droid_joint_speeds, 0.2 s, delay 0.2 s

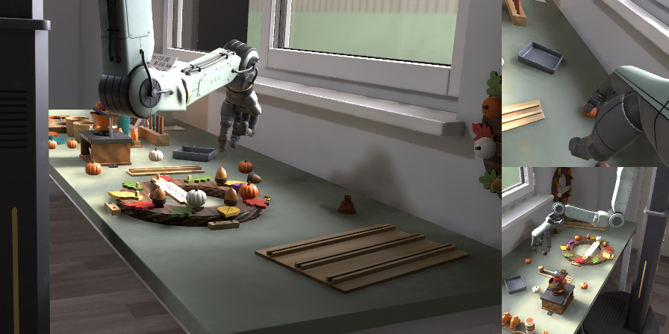R joints -28 0 106 19 -73 -11, 458 306 90, -14 15 -98, 74 67 -1, 30, tips 19 23 149, 19 92 150, 8 52 90, -14 48 80. Torso joints 704. Base. Camera -261 -1231 380, 45 87 -20, 89 -45 5

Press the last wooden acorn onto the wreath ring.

[0.67, 0.28, -0.52, 0.59, -0.55, -1.09, 0.78, 0.000, 0.009, 0.002, 0.000, -0.011, 0.001, 0.000, 0.000, 0.000, 0.005, 0.000, 0.000, 0.000, 0.000, 0.000, 0.00]
